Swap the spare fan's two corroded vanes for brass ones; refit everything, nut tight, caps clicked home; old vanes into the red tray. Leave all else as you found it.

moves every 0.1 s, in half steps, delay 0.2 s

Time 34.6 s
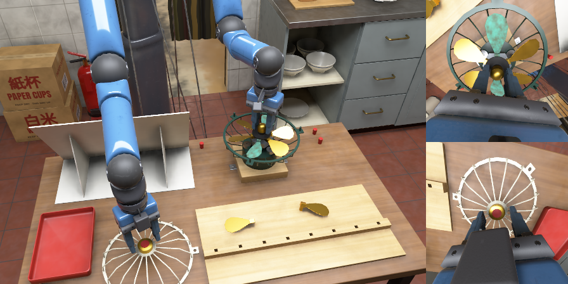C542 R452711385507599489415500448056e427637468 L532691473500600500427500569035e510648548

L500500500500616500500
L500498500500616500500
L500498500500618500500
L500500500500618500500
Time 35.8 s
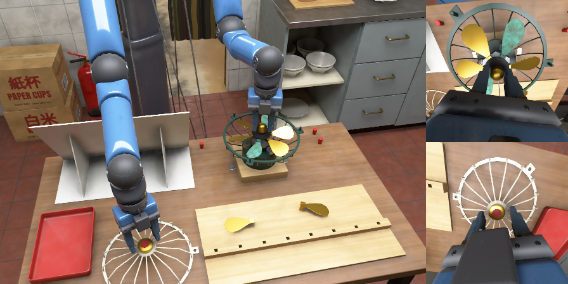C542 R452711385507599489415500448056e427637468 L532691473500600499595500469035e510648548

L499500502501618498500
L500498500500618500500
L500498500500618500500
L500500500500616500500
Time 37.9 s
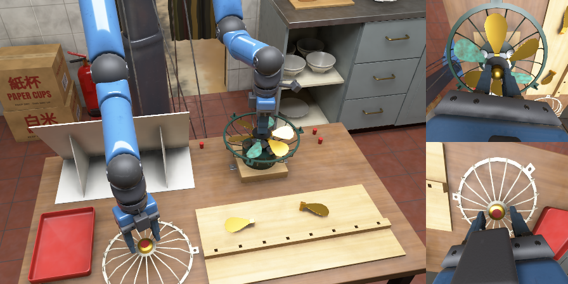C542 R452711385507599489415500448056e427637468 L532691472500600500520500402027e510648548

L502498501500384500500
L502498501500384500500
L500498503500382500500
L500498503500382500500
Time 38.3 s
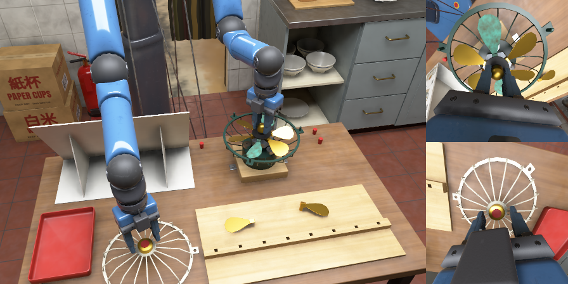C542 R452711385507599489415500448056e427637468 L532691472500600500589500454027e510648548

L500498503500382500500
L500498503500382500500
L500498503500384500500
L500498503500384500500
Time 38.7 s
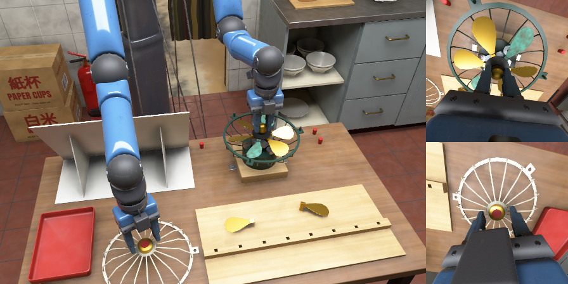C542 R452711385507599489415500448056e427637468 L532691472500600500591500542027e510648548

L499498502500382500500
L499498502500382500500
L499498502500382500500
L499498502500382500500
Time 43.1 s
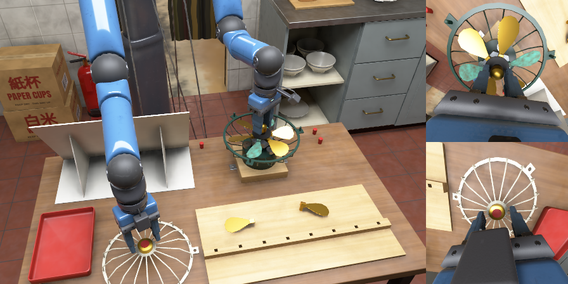C542 R452711385507599489415500448056e427637468 L532690472500600500418500443035e510648548

hold
hold
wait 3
L499498502500450500500
L499498502498400499500
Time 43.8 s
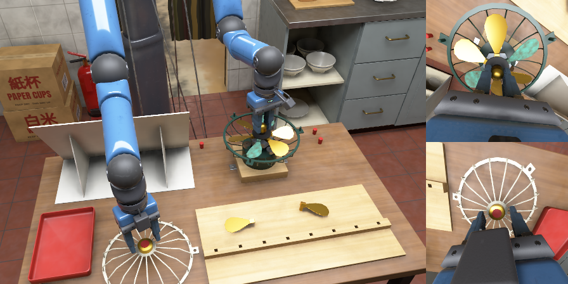C542 R452711385507599489415500448056e427637468 L532690472500600500412500452027e510647548

L499498502498384499500
L499498502500382500500
L499498502500382500500
L499498502500384500500
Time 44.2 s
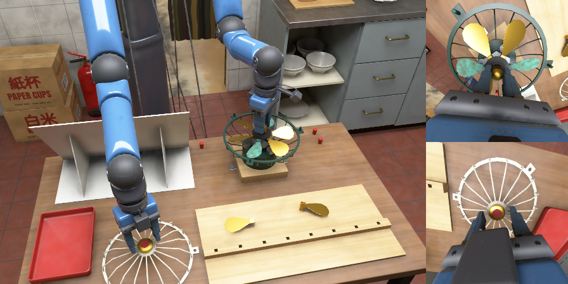C542 R452711385507599489415500448056e427637468 L532690472500600500465500406027e510648548

L499498502500384500500
L499498502500382500500
L500498500500382500500
L500498500498382499500
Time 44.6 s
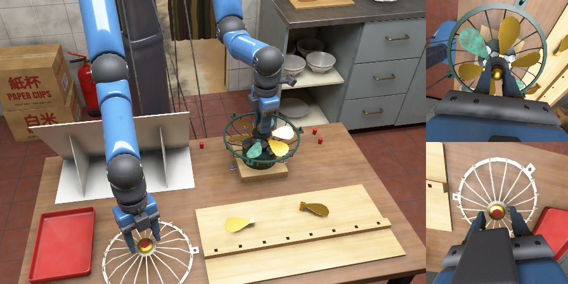C542 R452711385507599489415500448056e427637468 L532690473500600500551500414027e510648548

L500498500498382499500
L500498500500382500500
L500498500500382500500
L500498500498384499500
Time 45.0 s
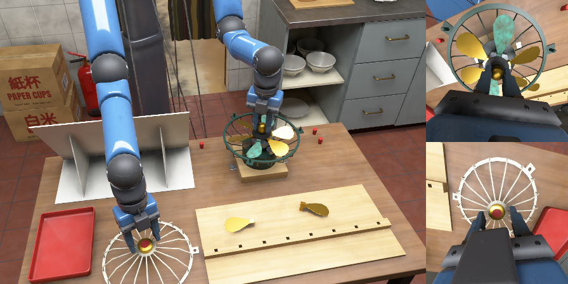C542 R452711385507599489415500448056e427637468 L532690473500600500599500487027e510648548

L500498500500384500500
L500498500500382500500
L500498500500382500500
L500498500500382500500
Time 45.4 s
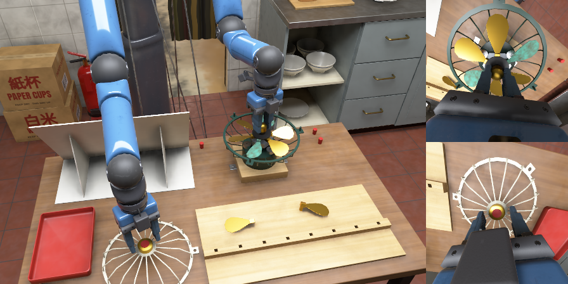C542 R452711385507599489415500448056e427637468 L532690473500600500572500569027e510648548

L500498500498382499500
L500498500500384500500
L502498501500384500500
L502498501500382500500
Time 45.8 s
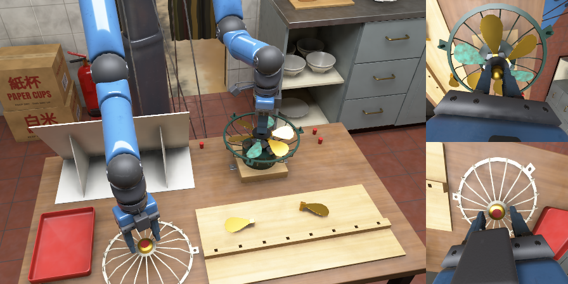C542 R452711385507599489415500448056e427637468 L532690472500600500490500600027e510648548

L500498500500382500500
L499498502500382500500
L499498502500382500500
L499498502500390500510
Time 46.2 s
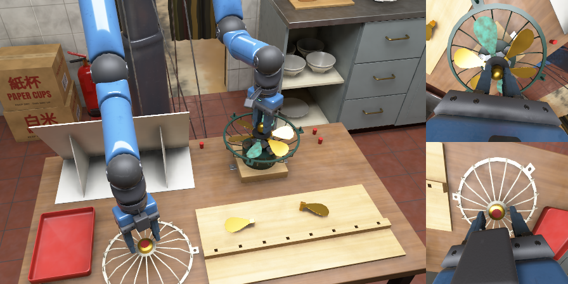C542 R452711385507599489415500448056e427637468 L532690472500600500416500555027e510648548

L500498503500432500508
hold
hold
L500500500500508500500
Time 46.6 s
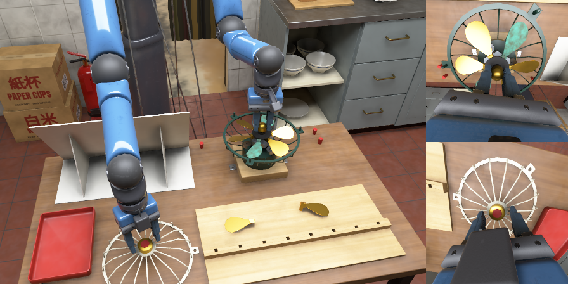C542 R452711385507599489415500448056e427637468 L532690473500600500400500494036e510648548

L500500500500546500500
L500500500500586500500
L500500500500604500500
L500500500500606500500
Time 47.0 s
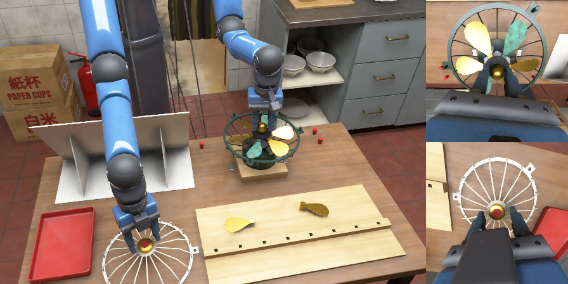C542 R452711385507599489415500448056e427637468 L532690473500600500402500518035e510648548

L500498500500606500500
L499498502500606500500
L499500502500608500500
L500500500500608500500
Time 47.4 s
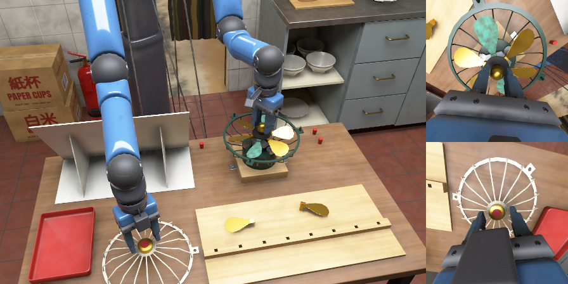C542 R452711385507599489415500448056e427637468 L532690473500600500445500584035e510648548

L500500500500606500500
L500498500500606500500
L500498500500608500500
L500500500500608500500
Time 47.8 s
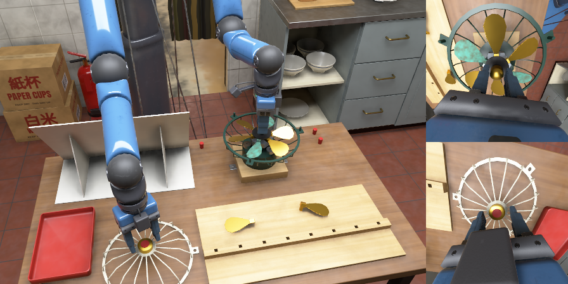C542 R452711385507599489415500448056e427637468 L532690473500600500524500597035e510648548

L499500502500606500500
L499500502500606500500
L500500500500608500500
L500500500500600500465
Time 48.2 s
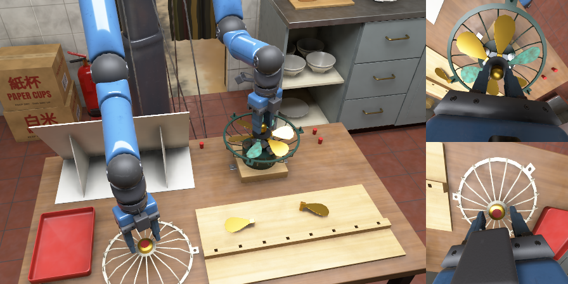C542 R452711385507599489415500448056e427637468 L532690473500600500587500549035e510648548

L500498500500560500500
L500498500501520498500
hold
hold
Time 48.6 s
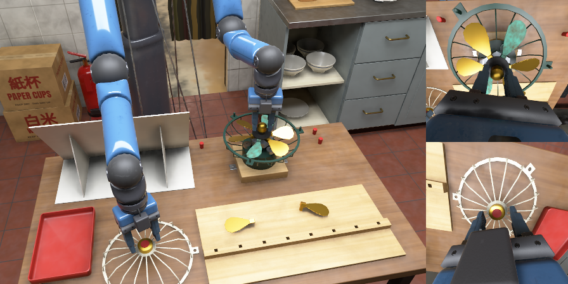C542 R452711385507599489415500448056e427637468 L532690473500600500600500493028e510647548

hold
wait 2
L500500500498454499500
L500500500498410499500
L500498500500394500500
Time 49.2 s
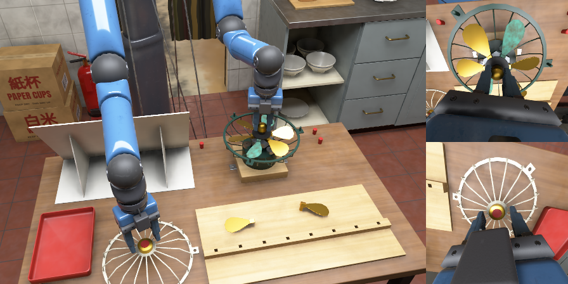C542 R452711385507599489415500448056e427637468 L532690473500600500600500507027e510648548

L500498500500394500500
L500498500500394500500
L500498500500392500500
L500498500500392500500
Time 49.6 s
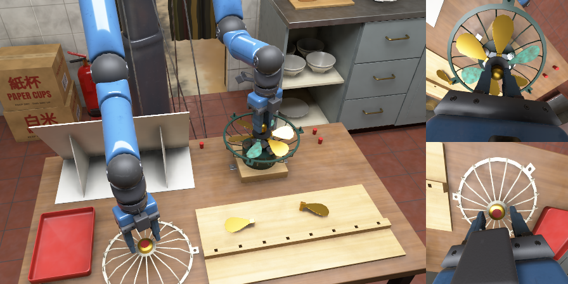C542 R452711385507599489415500448056e427637468 L532690473500600500564500577027e510648548

L500498500500394500500
L500498500500394500500
L502498501500392500500
L502498501500392500500
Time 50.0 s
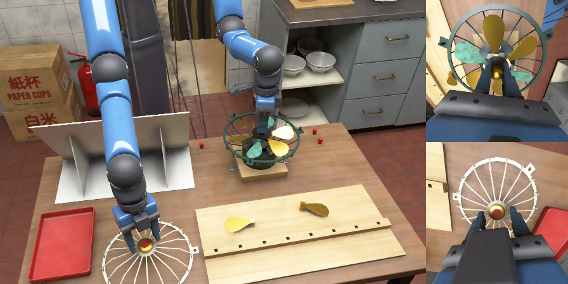C542 R452711385507599489415500448056e427637468 L532690472500600500488500599027e510648548

L499498502500392500500
L499500502501394498500
L499500502501394498500
L500498500500392500500
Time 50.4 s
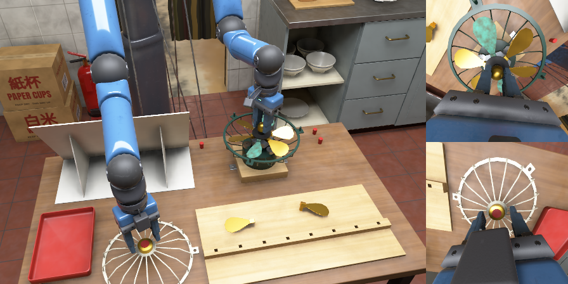C542 R452711385507599489415500448056e427637468 L532690473500600500419500558027e510648548

L500498500498400499500
L500492500498440499500
L499488502500480500500
hold
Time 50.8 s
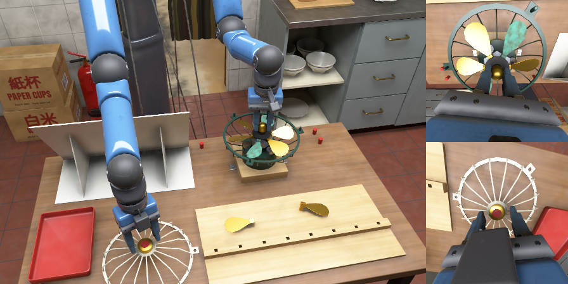C542 R452711385507599489415500448056e427637468 L532689472501600500400501495027e510648548

hold
L500498500
hold
L502494501
L505476504
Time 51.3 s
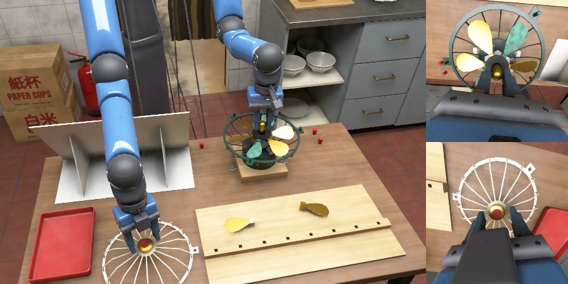C542 R452711385507599489415500448056e427637468 L532688473500600500400500494027e510647547

L516458509
L550464528496500499500
L584482547494500498500
L603510561500500500500
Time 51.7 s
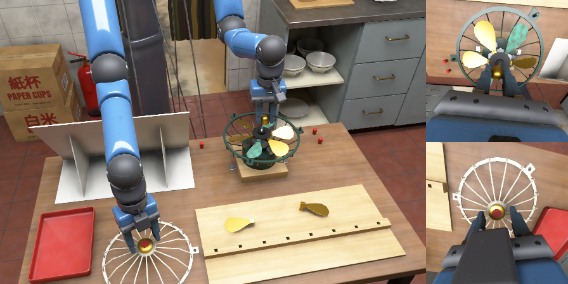C542 R452711385507599489415500448056e427637468 L537682475501600498400501494027e512648548

L611534568506500502500
L611548565
L608556562
L605562560
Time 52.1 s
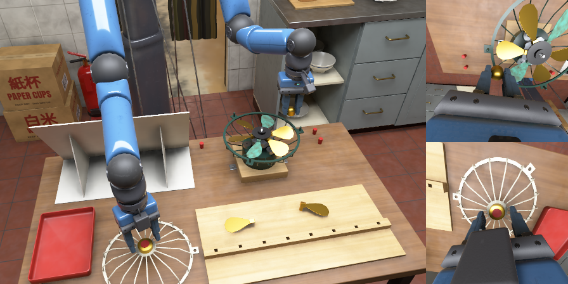C542 R452711386507599488415500448056e427637468 L561688489500600500400500494027e520649555

L602566560
L600568558
L600574556
L597580553
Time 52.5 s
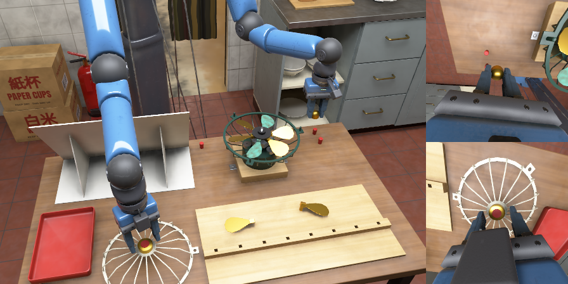C542 R452711385507599489415500448056e427637468 L584703502499600500400499494027e528648559

L587582549
L562572536
L535558520
L515542508
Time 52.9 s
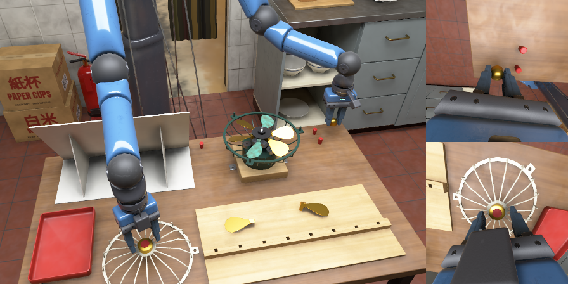C542 R453711385507599489415500448056e427637468 L602720513499600500400499494027e540642559

L503526500
L498512499
hold
hold
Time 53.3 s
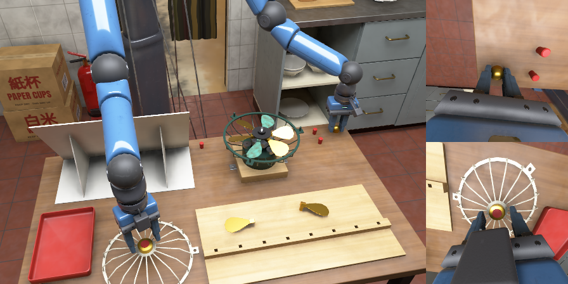C542 R452711385507599489415500448056e427637468 L604727514500600500400500494027e544639558

hold
L500500500500500500513
hold
L500498500
hold
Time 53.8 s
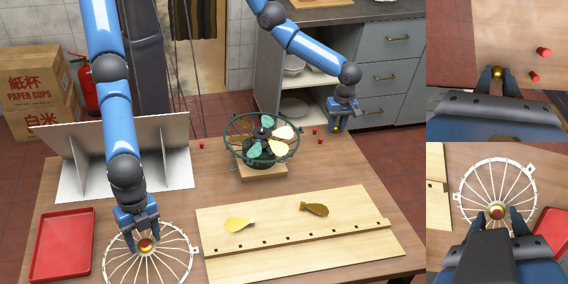C542 R452711385507599489415500448056e427637468 L604727514500600500400500494037e544639558

L499486502
L499462502
L494430498
L488396492500502500500
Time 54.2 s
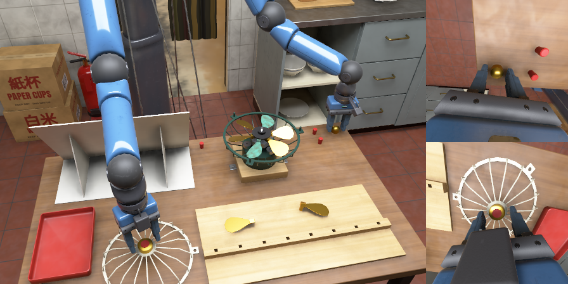C542 R452711385507599489415500448056e427637468 L604723514500600500400500494040e542641559

L475378486500504500497
L460374479502506501500
L446380471502508501500
L432388462502508501500
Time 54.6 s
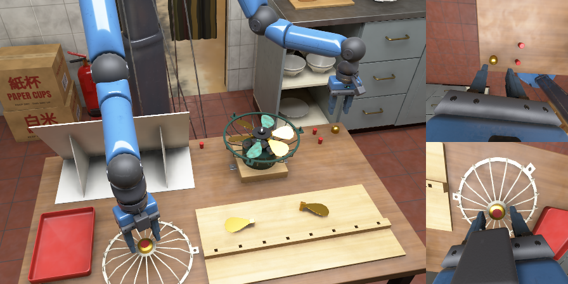C542 R452711386507599489415500448056e427637468 L599698511501600499400501497040e536645561

L422400453495510496500
L414412443483510486500
L404426437476510482500
L393440433476512485500
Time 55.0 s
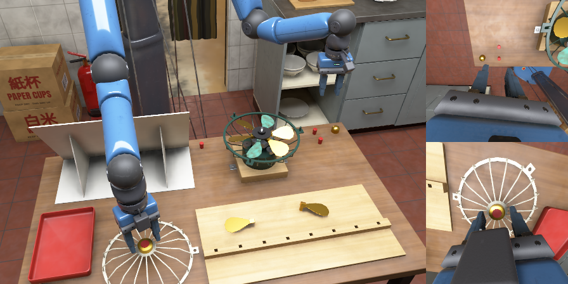C542 R452711385507599489415500448056e427637468 L582676500507600493400507503037e528648558

L388458431482514493500
L383476430489514498500
L383500430496512505500
L383526433508512509500
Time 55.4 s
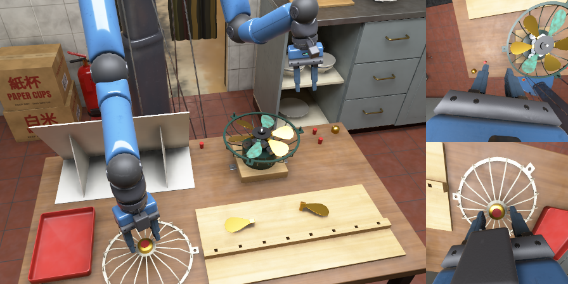C542 R452711386507599488415500448056e427637468 L558666486513597479402516512037e517651557

L394556445521512513500
L414586462534512516500
L442590478531508514500
L472572489516504506500
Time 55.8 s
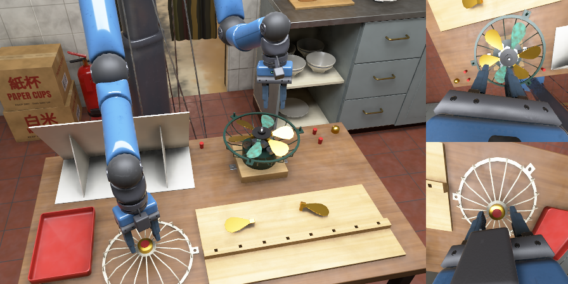C542 R452711385507599488415500448056e427637468 L535677474503600493402505522037e511648549

L491546498
L499518502499502502500
hold
hold
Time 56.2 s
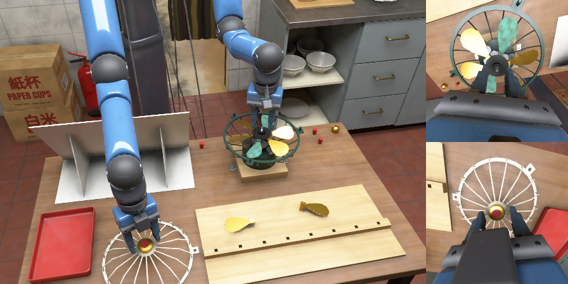C542 R452711385507599489415500448056e427637468 L532688473500600500403500524037e510647547

hold
hold
hold
L501500498
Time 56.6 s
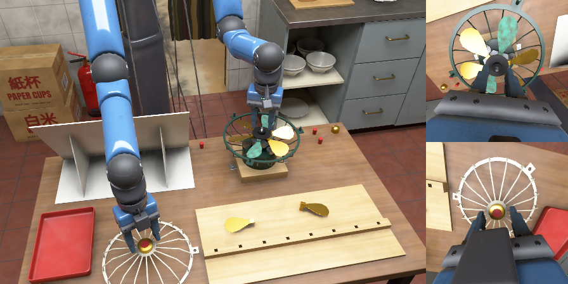C542 R452711385507599489415500448056e427637468 L532688473500600500403500524037e510647548

hold
L500500500
hold
hold
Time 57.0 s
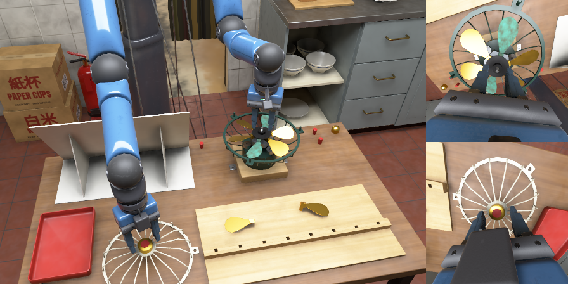C542 R452711385507599489415500448056e427637468 L532688472500600500403500524037e510647547

L499510502
L499520502500498500500
L499522502
L499520502500500500463
L499512502
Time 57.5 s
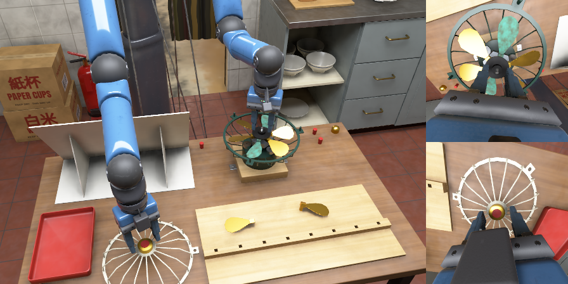C542 R452711385507599489415500448056e427637468 L532691472500600500403500523037e510648548

hold
hold
hold
hold
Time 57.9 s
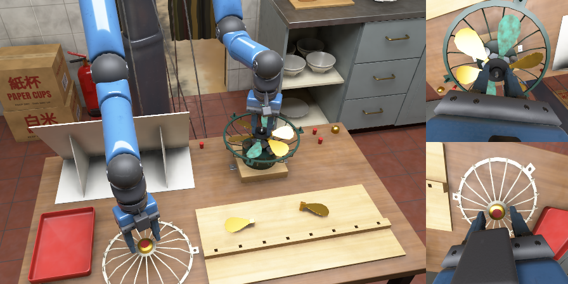C542 R452711385507599489415500448056e427637468 L532693472500600500403500524023e510648548

R502496501500500500464 L500496500
R509478511503504500500 L500480500
R522460527507510498500 L502462501
R546446554511518496500 L510446506498498499500
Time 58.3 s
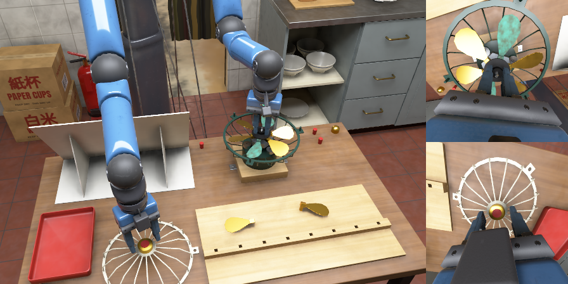C542 R453710386507599489415500448056e428638469 L532693472500600500403500524023e510648548

R568442580515524498500 L525438517496494499500
R583446596518524497500 L558442537488488495500
R588454603518524497500 L589456556482484493500
R589460605517526499500 L604486570490482496500
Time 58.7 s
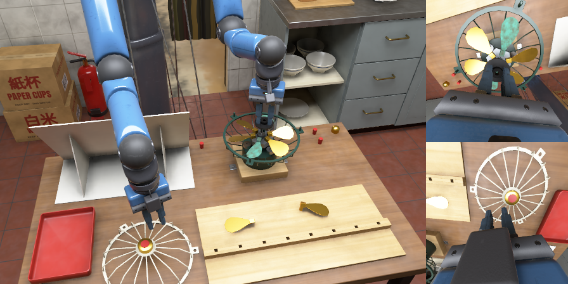C542 R464698399508600496408506461020e432643477 L536681475501600497402502520023e512648550

R591464606517526499500 L604520575503482500500
R591470606520524499500 L594554569514484505500
R589474605518524500500 L581582560518486507500
R591476603518524500500 L561604545510490506500
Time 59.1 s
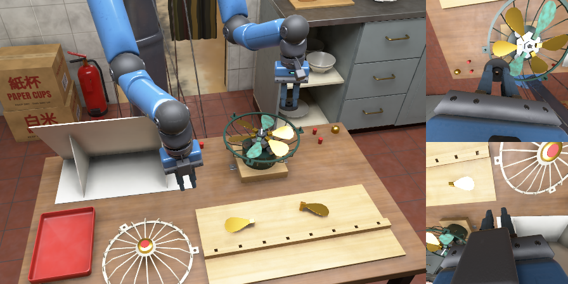C542 R484689422510599507402511481020e438646485 L558681490504600493400504507023e518651558

R592478604518524500500 L545618534503492503500
R592480607518524500500 L530624523501494498500
R592482610518524500500 L518620516500496497500
R592488607519524503500 L509598508
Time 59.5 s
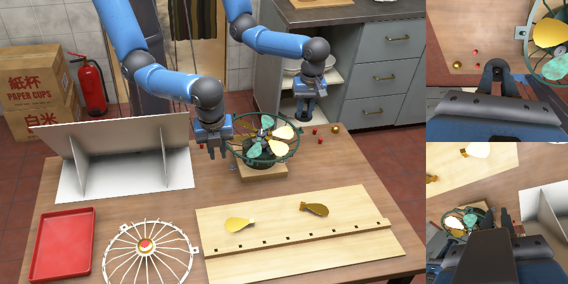C542 R504684445511598518401511500020e445646492 L571704499499600500400499499023e521651561

R592494607522526506500 L502572501498498499500
R591502603522526506500 L498548499
R583514596522524506500 L498530499
R560526571517520505500 L498514499
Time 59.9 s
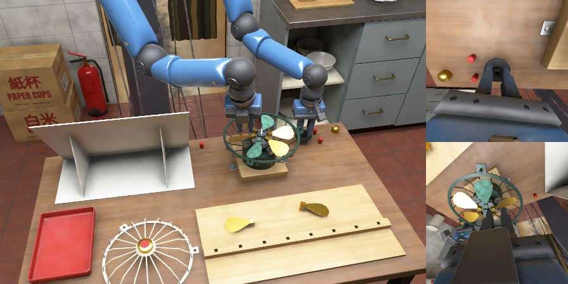C542 R524682468512595529402506520020e454644497 L573724501500600500400500497023e522651561

R534530543511516502500
R515520519
R505506504503502500500
R500500500
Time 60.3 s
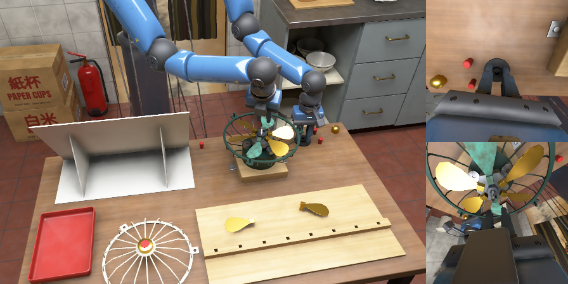C542 R535688482513592537406500534020e458642499 L573727501500600500400500497023e523651561

hold
hold
hold
hold
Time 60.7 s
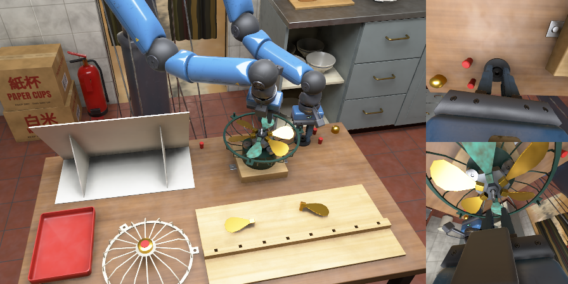C542 R535688482513591538406500534020e458642499 L572727501500600500400500497023e522651561

L500498503
hold
hold
L500500500
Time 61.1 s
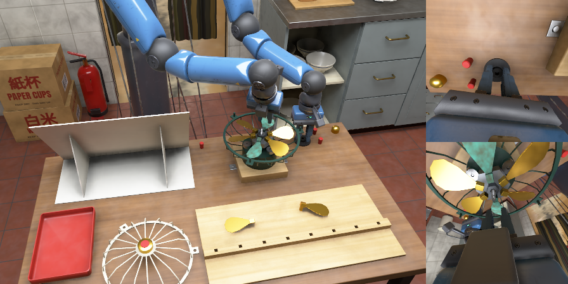C542 R535688482513591538406500534020e458642499 L573726501500600500400500497023e522651561

hold
R500508500 L500500500500500500515
R498524499500502500500
R498532499
R498530499
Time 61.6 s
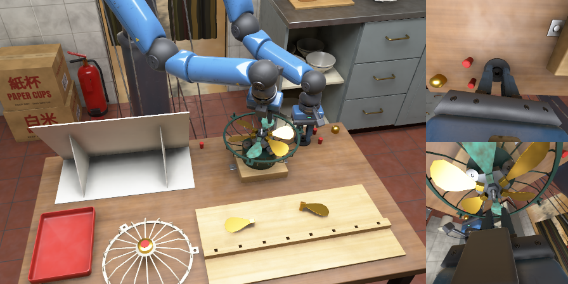C542 R535690482514591538406500534020e458642499 L573727501500600500400500497023e523651561

R500522500498500499500
hold
hold
hold
